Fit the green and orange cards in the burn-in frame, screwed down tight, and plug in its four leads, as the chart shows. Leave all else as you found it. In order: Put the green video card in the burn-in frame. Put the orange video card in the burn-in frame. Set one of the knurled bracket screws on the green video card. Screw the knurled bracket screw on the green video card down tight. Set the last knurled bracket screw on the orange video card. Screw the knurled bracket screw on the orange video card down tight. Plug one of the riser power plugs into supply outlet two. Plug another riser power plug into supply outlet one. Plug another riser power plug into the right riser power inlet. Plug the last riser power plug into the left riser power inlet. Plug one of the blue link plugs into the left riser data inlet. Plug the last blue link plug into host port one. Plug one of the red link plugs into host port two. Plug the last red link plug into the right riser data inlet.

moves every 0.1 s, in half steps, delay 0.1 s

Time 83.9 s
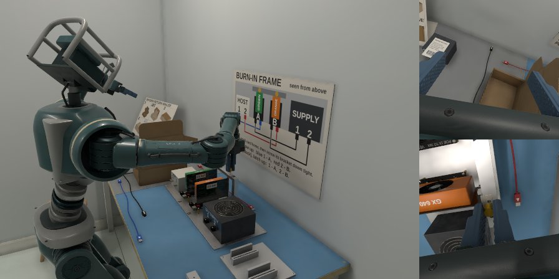C518 R520627535500600500587500549012e501579462 L401560621568551552561500421110e318592602

R500506500
R500506500
R500506500
R500506500
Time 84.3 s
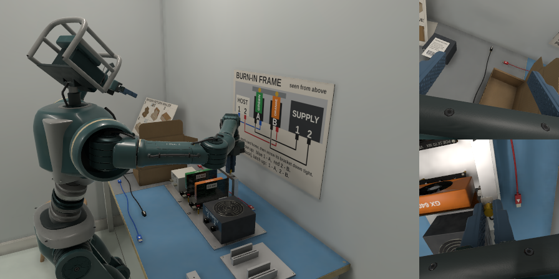C518 R520628535501600500587499549012e501580462 L401560621568551552561500421110e318592602

R500506500
hold
hold
hold
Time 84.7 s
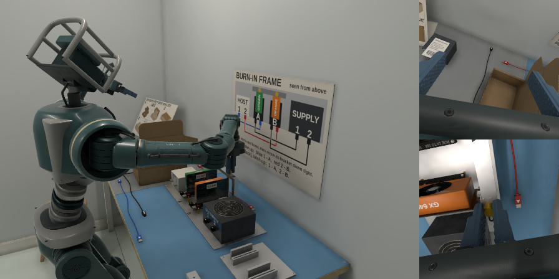C518 R520628535501600500587499549012e501580463 L401560621568551552561500421110e318592602

R500496500
R500488500
R500480500
R500474500
R500472500500500500500
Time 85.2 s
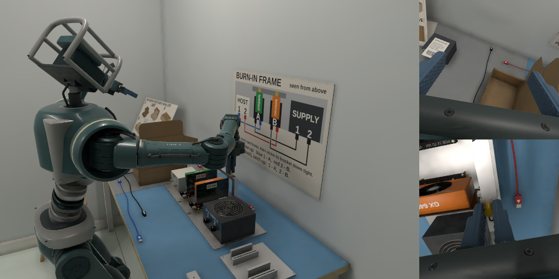C518 R520626535500600500587500549012e501579463 L401560621568551552561500421110e318592602

hold
hold
hold
hold
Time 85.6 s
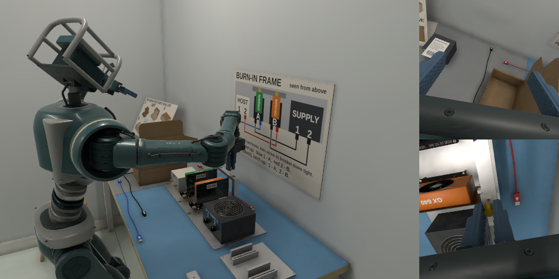C518 R520625535500600500587500549012e501578463 L401560621568551552561500421110e318592602

hold
hold
R498502500
hold
hold
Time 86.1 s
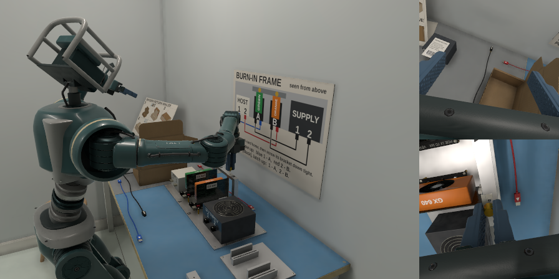C518 R520625535500600500587500549012e501579463 L401560621568551552561500421110e318592602

hold
R502504498
R504510498
R502510498
R500508500
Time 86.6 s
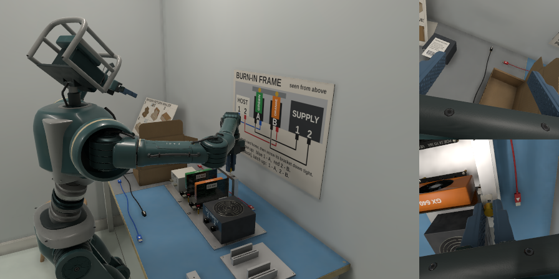C518 R520627534500600500587500549012e501579463 L401560621568551552561500421110e318592602

R500506500
R500506500
R500506500
R500506500
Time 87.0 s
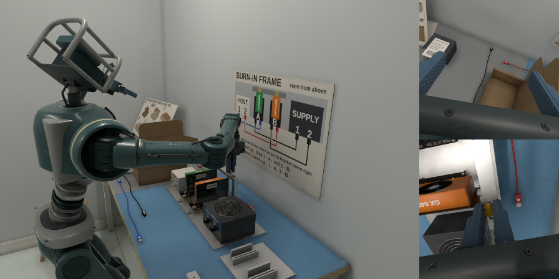C518 R520628534500600500587500549012e501580462 L401560621568551552561500421110e318592602

R500508500
R500510500
hold
hold
hold
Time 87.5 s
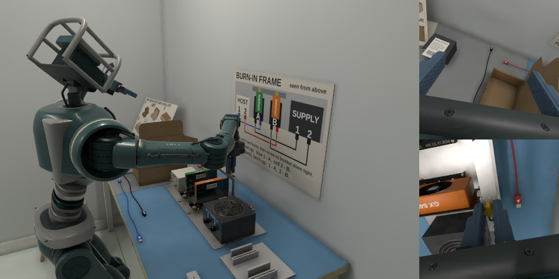C518 R520628535500600500587500549012e501580462 L401560621568551552561500421110e318592602

R500506498500544500500
R500506498500590500500
R502506498500608500500
R502506498500608500500
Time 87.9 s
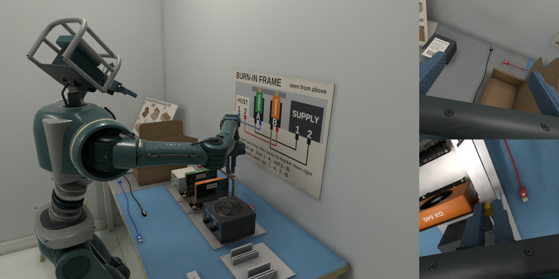C518 R520628535500600500600500509012e501581462 L400560621568551552561500421110e318592602

R502506498500608498500
R502506498500610498500
R502504498500610498500
R502504498498610498500
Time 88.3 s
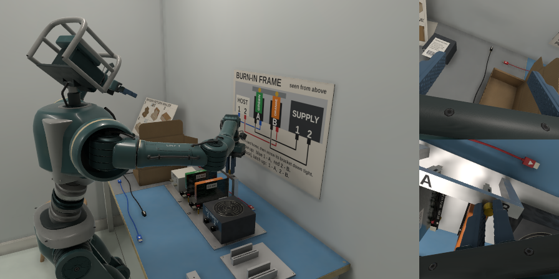C518 R520628535500600501575501434012e501582462 L400560621568551552561500421110e318592602

R502504498498608498500
R502504498498608498500
R502504498498608498500
R502504498500608498500
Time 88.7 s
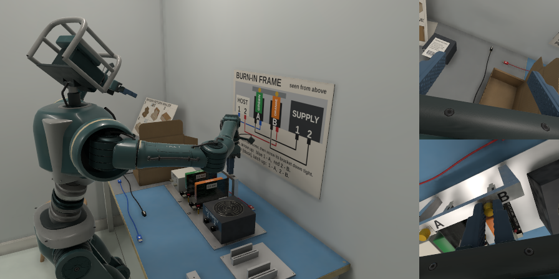C518 R520628535500600500505500400012e500583463 L400560621568551552561500421110e318592602

R502504498498608498500
R502504498498608500500
R502504498498610500500
R502504498498610498500
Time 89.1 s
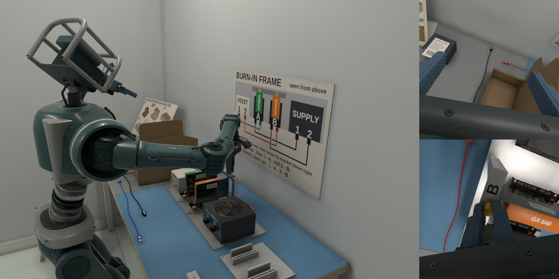C518 R520628535500600500431500427012e500585463 L400560621568551552561500421110e318592602

R502504496498608498500
R502504496500602500500
R502504496500566500500
hold
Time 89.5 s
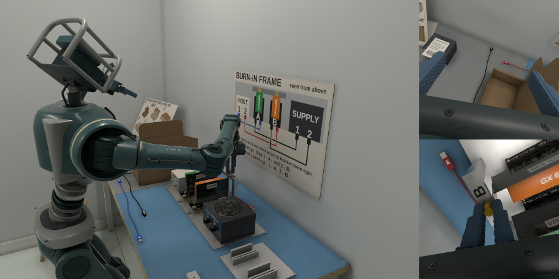C518 R520629535500600501400500493012e500586463 L401560621568551552561500421110e318592602

R502504496498504500500
hold
R502504496498500500510
R502504496498502500508
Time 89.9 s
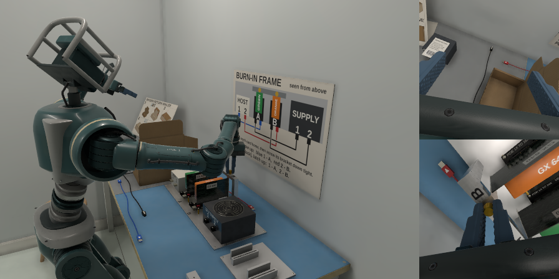C518 R520629535500600501400500497012e500586463 L400560621568551552561500421110e318592602

hold
hold
R498500500500492500500
R500500502500452500500
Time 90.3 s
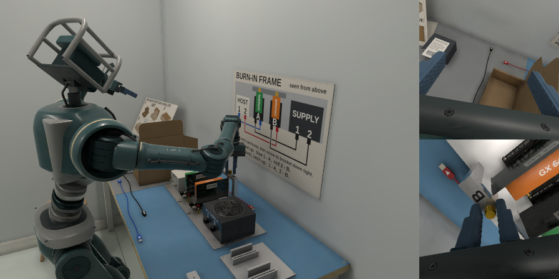C518 R520629534500600500400500496020e500587463 L401560621568551552561500421110e318592602

R500500500500412500500
R500500500500394502500
R500500500500390502500
R500498500500390500500
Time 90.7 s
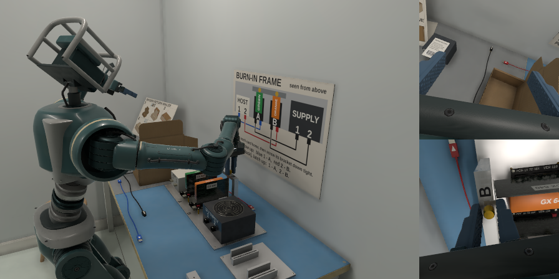C518 R520629535500600500429500430020e500585463 L401560621568551552561500421110e318592602

R500500500500388500500
R500500500500390502500
R500500500500390502500
R502500500500390502500
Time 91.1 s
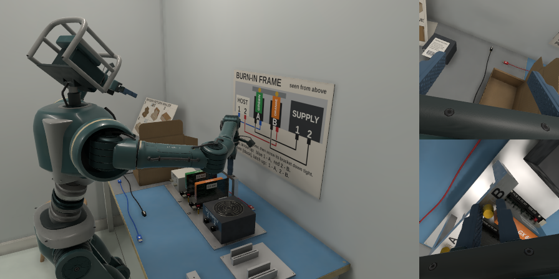C518 R520629535500600500504500400020e500583463 L401560621568551552561500421110e318592602

R500500500500388502500
R500500500500388502500
R500500500502390502500
R500500500502390502500
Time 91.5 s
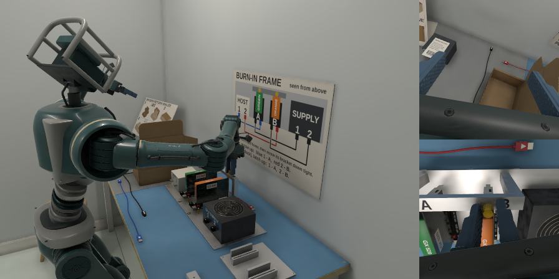C518 R520629535500600500577500436020e501582463 L401560621568551552561500421110e318592602

R500500500500388500500
R500500500500388500500
R500500500500388502500
R500500500500388502500
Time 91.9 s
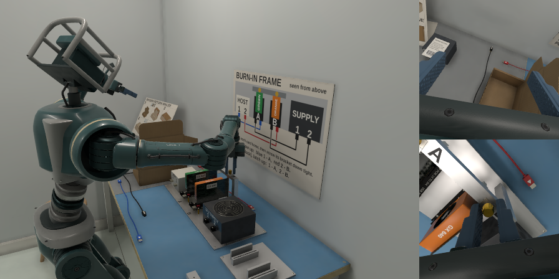C518 R520629534500600500599500514020e501581462 L401560621568551552561500421110e318592602

R500500500500388502500
R500500500500390502500
R500500500500390502500
R500500500500390500500
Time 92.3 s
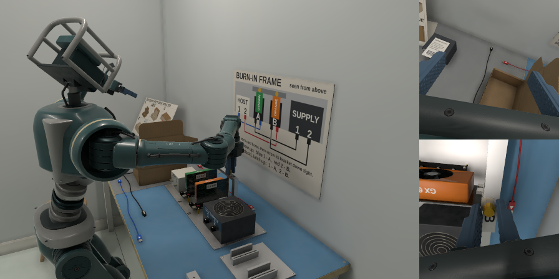C518 R520629535500600500556500583020e501580462 L401560621568551552561500421110e318592602

R500500500500388500500
R500500500500390502500
R500500500500390502500
R500500500500390502500
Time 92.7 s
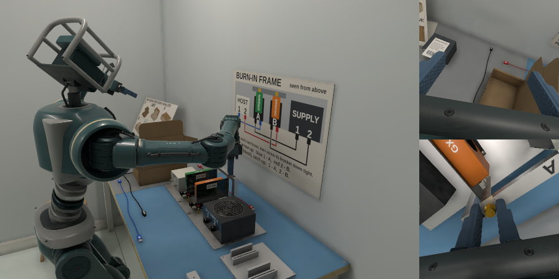C518 R520629534500600500476500597020e501579462 L401560621568551552561500421110e318592602

R500500500500388502500
R500500500500390502500
R500500500500396500500
R500500500500436500500
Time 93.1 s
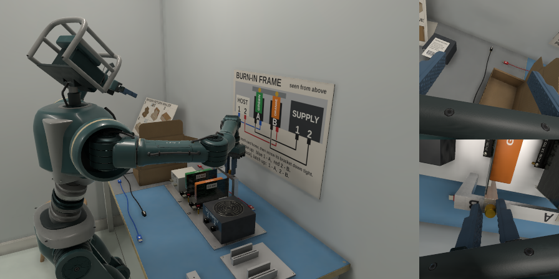C518 R520629535500600500413500549020e501578462 L401560621568551552561500421110e318592602

R500500500500476500500
hold
hold
R500500500500502500480
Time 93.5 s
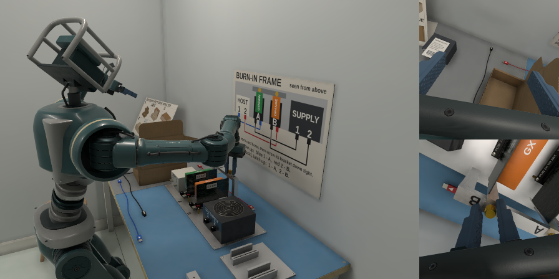C518 R520629535500600500408500539020e501578462 L401560621568551552561500421110e318592602

hold
hold
hold
R502500500500508500500
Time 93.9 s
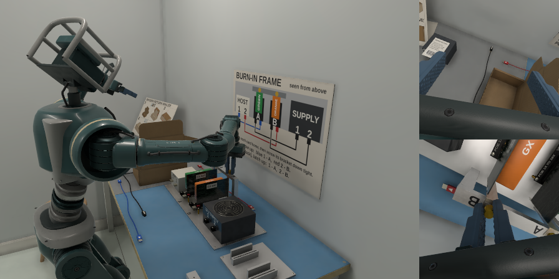C518 R520629535500600500408500540012e501578462 L401560621568551552561500421110e318592602

R502500500500546500500
R502500500500588498500
R502500500500608498500
R502500500500612498500
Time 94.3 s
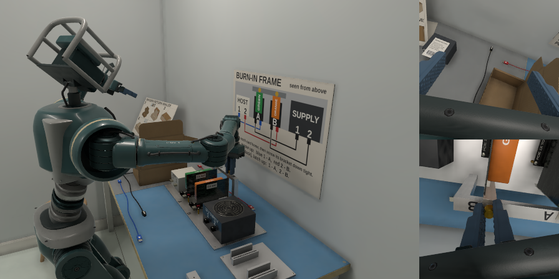C518 R520629535500600500442500581012e501578462 L401560621568551552561500421110e318592602

R504500498500614498500
R504500498500614498500
R504500498498614498500
R504500498498614498500
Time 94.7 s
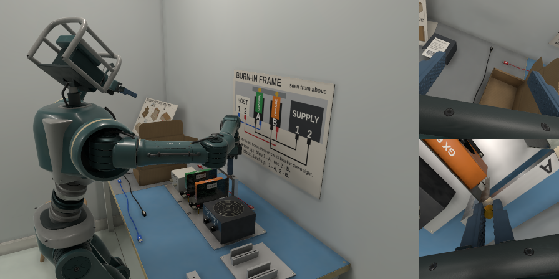C518 R520629535499600501521500598012e501579462 L400560621568551552561500421110e318592602

R504500498498612498500
R504500496498612498500
R504500496498612498500
R504500496498612498500
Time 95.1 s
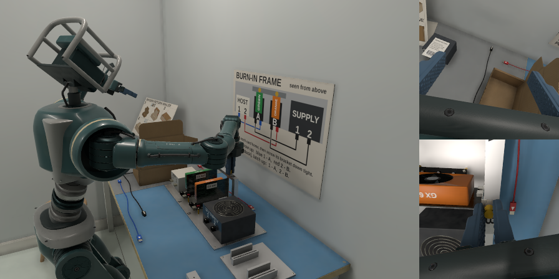C518 R520629535499600501586500550012e501580462 L401560621568551552561500421110e318592602

R502500496498614498500
R502500496498614498500
R502500496498612498500
R502500496496612498500
